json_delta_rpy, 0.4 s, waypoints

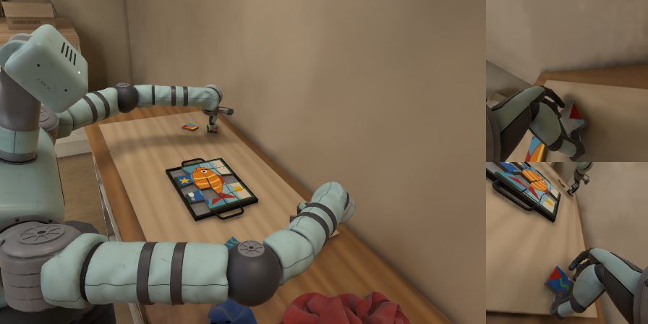R 687 -202 27, 0 0 -100, 44 90 0, 27, tips 13 12 91, 13 66 91, 5 36 62. L 720 421 18, 0 0 -100, -46 -89 0, 31, tips 13 -9 91, 13 -69 92, 6 -37 62. Base. Camera 190 -632 627, 47 70 -54, 86 -50 10

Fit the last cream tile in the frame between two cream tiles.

{"right": {"position": {"x": -0.6, "y": -0.4, "z": 0.6}, "rotation": {"roll": 0.2, "pitch": 0.0, "yaw": -0.2}, "grip": 0.34, "thumb": {"thumb_x": -0.4, "thumb_y": -0.4, "thumb_z": -0.1}, "index": {"index_x": -0.8, "index_y": -0.1, "index_z": 0.0}, "middle": {"middle_x": 0.0, "middle_y": 0.3, "middle_z": -0.3}}, "left": {"position": {"x": 0.1, "y": -0.1, "z": 0.1}, "rotation": {"roll": 0.0, "pitch": 0.4, "yaw": -0.1}, "grip": 0.15, "thumb": {"thumb_x": 0.5, "thumb_y": -5.0, "thumb_z": -0.5}, "index": {"index_x": 0.8, "index_y": 6.7, "index_z": -0.6}, "middle": {"middle_x": 0.0, "middle_y": -0.1, "middle_z": -0.1}}, "base": {"forward": -0.1, "left": 0.1, "turn_left": 0.0}}
